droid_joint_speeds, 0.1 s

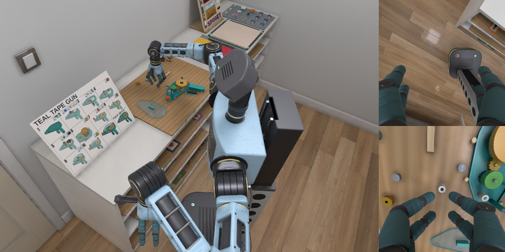R joints 27 87 -33 82 -92 83 18, 402 -574 65, 0 -1 -100, -91 42 0, 21, tips 18 -19 131, 19 19 131, -19 19 131, -19 -18 131. L joints 169 85 -131 127 -62 115 -44, 302 329 297, 0 0 -100, 0 -100 0, 112, tips 19 66 131, 19 -66 131, -19 -66 131, -19 66 131. Torso joints 647. Base. Camera 227 640 1064, -2 -66 -75, -100 -3 6

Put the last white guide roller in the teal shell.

[-0.09, -0.08, -0.07, -0.07, -0.04, -0.17, -0.03, 0.81, 0.000, 0.000, 0.000, 0.000, 0.000, 0.000, 0.000, 0.000, 0.000, 0.000, 0.000, 0.000, 0.00, 0.00, 0.00, 0.00, 0.00, 0.00, 0.00, 0.00, 0.000, 0.000, 0.000, 0.000, 0.000, 0.000, 0.000, 0.000, 0.000, 0.000, 0.000, 0.000, 0.000, 0.000, 0.000, 0.00]
